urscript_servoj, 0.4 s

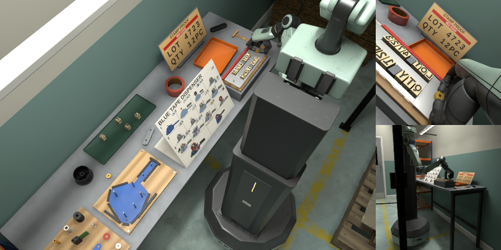R joints -28 21 94 35 -100 -60, 492 354 938, 0 0 -100, -16 99 0, 6, tips 22 38 128, 24 73 129, 8 52 87, -13 48 77. Torso joints 707. Base. Camera -706 -65 2296, 40 30 -87, 57 -82 -2
servoj([-0.4821, 0.3750, 1.6358, 0.6167, -1.7429, -1.0525])
rq_move(242)
set_thumb([0.022, 0.038, 0.128])
set_index([0.024, 0.073, 0.129])
set_middle([0.008, 0.052, 0.087])
set_ring([-0.013, 0.048, 0.077])
set_torso([0.707])
set_base([0.000, 0.000, 0.0000])

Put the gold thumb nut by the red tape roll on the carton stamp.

servoj([-0.5594, 0.2156, 1.8745, 0.3109, -1.5169, -0.4493])
rq_move(255)
set_thumb([0.022, 0.040, 0.127])
set_index([0.025, 0.070, 0.129])
set_middle([0.008, 0.052, 0.086])
set_ring([-0.013, 0.049, 0.076])
set_base([0.000, 0.000, 0.0001])
